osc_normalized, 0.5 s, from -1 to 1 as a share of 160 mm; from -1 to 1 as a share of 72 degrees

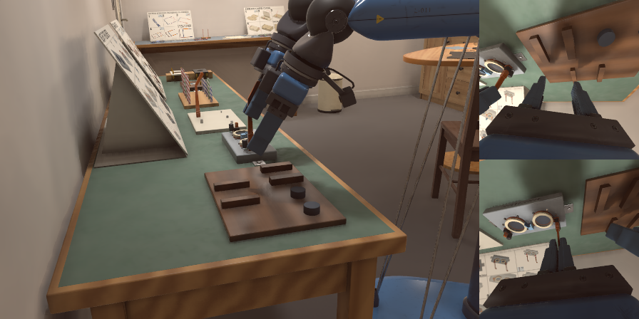R 519 -63 102, 51 -1 -86, 1 100 0, 7. L 540 71 83, 45 -21 -87, 43 90 0, 52. Base. Camera 723 731 302, -20 -92 -35, -97 23 -4

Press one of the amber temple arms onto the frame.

[0.002, 0.004, -0.079, 0.000, 0.000, 0.000, 0.99, 0.000, 0.000, 0.000, 0.000, 0.000, 0.000, -0.10, 0.000, 0.000, 0.000]
